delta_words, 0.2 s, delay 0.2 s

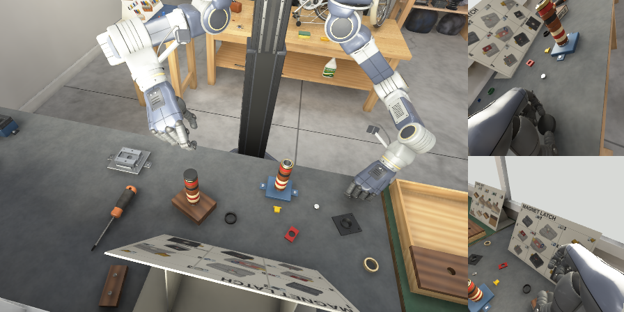R -66 420 412, 51 86 5, 9 0 -100, 26, tips 16 19 107, 16 75 108, 6 43 74, -10 41 66, -21 39 59. L 416 688 449, 0 100 1, 84 -1 54, 18, tips 17 -24 107, 17 -69 108, 6 -44 67, -10 -40 59, -21 -40 54. Base. Camera 703, 4 76 65, 100 -5 0

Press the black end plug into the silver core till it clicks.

R right 0 tipaway 0 open 1t500500500i500500500m500500500r500500500l500500500 L left 28 up 48 away 2 tipaway 0 close 15t500493497i501508497m500500497r500499497l500499498 B500500500
